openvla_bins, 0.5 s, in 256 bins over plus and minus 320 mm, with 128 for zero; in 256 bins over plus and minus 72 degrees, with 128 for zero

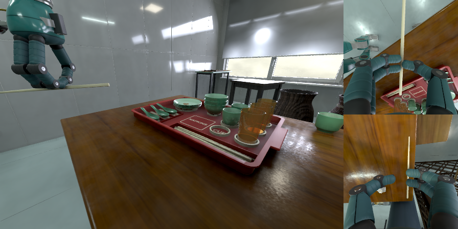R 714 45 240, 0 94 35, 74 -23 63, 20, tips 0 -19 129, 12 18 130, -12 18 131. L -242 -55 279, 1 94 35, -9 -35 93, 1, tips 0 11 129, 12 -7 130, -12 -7 130. Base. Head 0 21. Camera 957, 0 -94 -35

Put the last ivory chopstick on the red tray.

137 130 126 128 131 128 40 128 128 128 128 128 128 128 128 128 128 128 128 128 128 128 0 128 128 128 128 128 128 128 128 128 128 128 128 128 128
